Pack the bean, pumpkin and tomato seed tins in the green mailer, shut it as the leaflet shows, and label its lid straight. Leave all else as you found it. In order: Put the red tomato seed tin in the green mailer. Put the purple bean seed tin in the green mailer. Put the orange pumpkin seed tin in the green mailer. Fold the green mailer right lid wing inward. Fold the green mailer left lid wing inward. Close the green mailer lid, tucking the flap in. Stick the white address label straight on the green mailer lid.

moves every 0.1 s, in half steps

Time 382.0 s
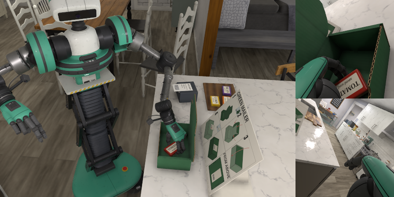C539 R400661401524595480574469441096t515488623i523606624m506606625r490540567l479539560e309657472 L531739451500600500436500577052t514490624i524422625m506423625r490457556l478458551e525677555

Lt501507500i500490500m500489500r500503503l500500503
Li500490500m500489500r500502506l501502505
Li500495500m500491500l501501503
Li500501500r500500503l501502505
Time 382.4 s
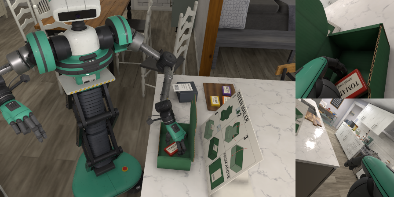C539 R400661401524595480574469441096t515488623i523606624m506606625r490540567l479539560e309657472 L531739452500600500436500577069t515495624i524412625m506411625r490460562l478460556e525677555

Lt500498500m500499500r500500505l501501504
Lt500492500m500503500r500500504
Lt500485500i500504500m500507500r500499500l500499499
Lt501479499i499508500m500511500r500500497l501500497
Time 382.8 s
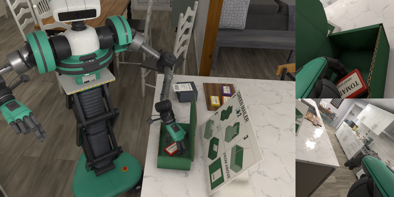C539 R400661401524595480574469441096t515488623i523606624m506606625r490540567l479539560e309657472 L531739452500600500436500577058t515489624i524416625m506415625r490460564l479460558e525677555

L500498500t501485499r500500497l501500497
L502474501t500507500i500497500m500497500r500500502l500500502
L502448501t500511500i501495500m500495500r500500502l500500502
L500454500t499512500i501495500m500495500r500500502
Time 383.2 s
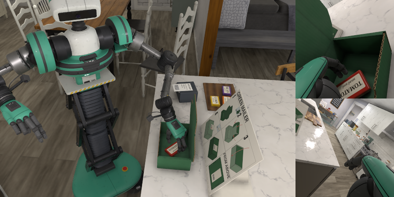C539 R400661401524595480574469441096t515488623i523606624m506606625r490540567l479539560e309657472 L531733452500600500436500577061t515491624i524415625m506415625r490460565l479461559e526676556

L498480499t500504500i500498500m500498500r500500502l500500501
L500496500t500499500
Li500501500m500501500
Lt500500501i500499500m500499500
L500480500t500501500
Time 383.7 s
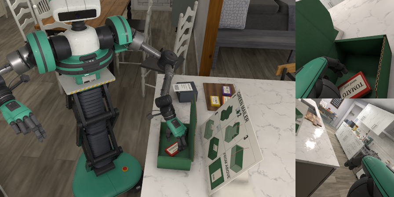C539 R400661401524595480574469441096t515488623i523606624m506606625r490540567l479539560e309657472 L531732452500600500436500577063t515492624i524414625m506414625r490460566l479461559e527675556

L500450500
L496428505502500501500i500499500
L491426514505500504500
L477428536511498510500
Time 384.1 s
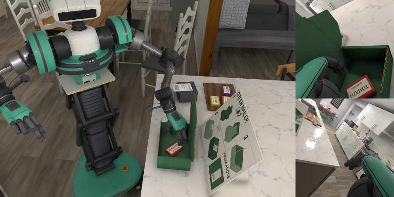C539 R400661401524595480574469441096t515488623i523606624m506606625r490540567l479539560e309657472 L530719453499600501436499577066t515493624i524413625m507413625r490460566l479461559e529671556

L462436565521494518500
L456444588527492524500
L462450603531492528500e518466540
L480458616531490528500e518460557
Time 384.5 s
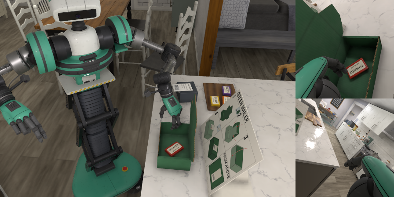C539 R400661401524595480574469441096t515488623i523606624m506606625r490540567l479539560e309657472 L522707470484597516434477572066t515493624i524413625m507413625r490460566l479461559e532666563

L501468623529490525500
L526482626524488523500
L546494622521488520500
L562502619516488516500
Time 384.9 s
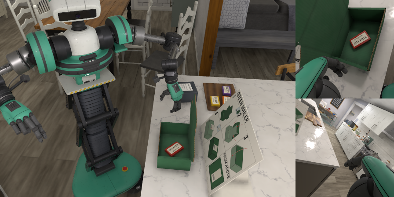C539 R400661401524595480574469441096t515488623i523606624m506606625r490540567l479539560e309657472 L525703495467590530434456561066t515493624i524413625m507413625r490460566l479461559e534656581

L572508614512488513500
L581512607509486510500
L586516600506486508500
L591520596503488503500
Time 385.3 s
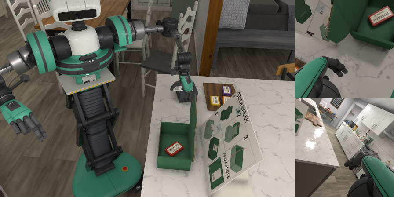C539 R400661401524595480574469441096t515488623i523606624m506606625r490540567l479539560e309657472 L541705518458585532432447551066t515493624i524413625m507413625r490460566l479461559e530642599

L597522591502488501500
L598524588499486497500
L602526585498486495500
L603526581496486492500
